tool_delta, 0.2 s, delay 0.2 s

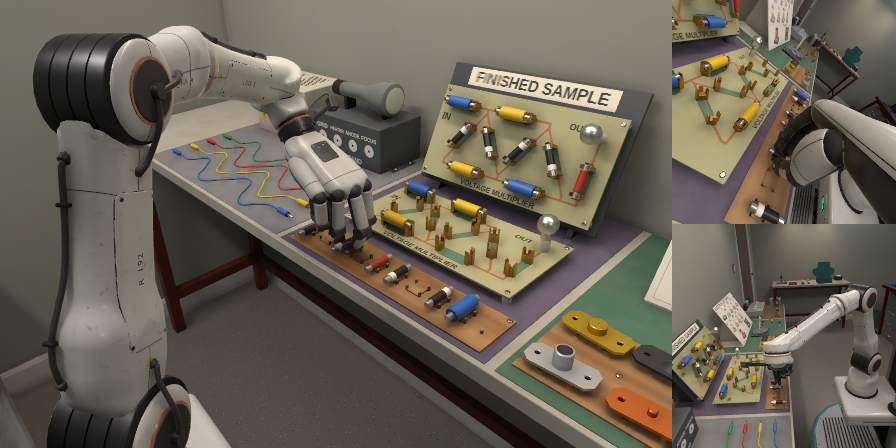R -9 473 786, 2 100 -3, 65 -3 -76, 13, tips 21 51 175, 33 84 177, 9 85 177, -14 57 91, -31 56 82. Base. Camera 483, -3 49 87, 100 5 0

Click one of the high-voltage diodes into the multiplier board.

R500500501500500500498t500502502i501498501m500497502r500500503l500500503 B500500500
